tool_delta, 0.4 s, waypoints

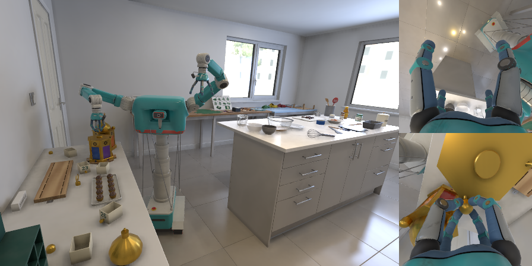R -704 384 1371, 0 100 1, -98 0 -19, 19, tips 0 -14 123, 16 0 123, 0 18 124, -17 0 122. L 18 93 1339, 0 100 0, -100 0 -5, 126, tips 0 73 123, 73 0 123, 0 -73 123, -73 0 123. Base. Camera 577, 1 27 96, 100 -4 0

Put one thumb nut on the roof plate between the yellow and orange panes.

R502494506500500500485t500509496i486500493m502484493r512500494 B500500500
